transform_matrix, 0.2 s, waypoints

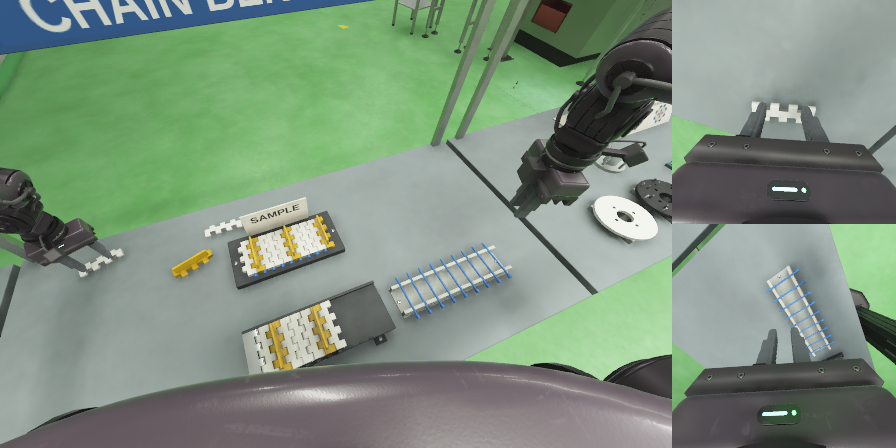R 422 -398 247, -1 0 -100, -99 17 0, 19. L 491 594 42, 1 0 -100, -57 82 0, 50. Base. Camera 127 -6 665, 56 -5 -83, -8 -100 0
right matrix: -0.172 -0.985 -0.005 0.422 -0.985 0.172 -0.005 -0.398 0.006 0.004 -1.000 0.247; gripper: 0.019
left matrix: -0.818 -0.575 0.005 0.491 -0.575 0.818 0.001 0.594 -0.005 -0.002 -1.000 0.042; gripper: 0.050
base: 0.000 0.000 0.000

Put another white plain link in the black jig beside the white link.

right matrix: -0.172 -0.985 -0.005 0.422 -0.985 0.172 -0.003 -0.398 0.004 0.005 -1.000 0.247
left matrix: -0.820 -0.572 0.002 0.491 -0.572 0.820 0.001 0.594 -0.002 -0.001 -1.000 0.024
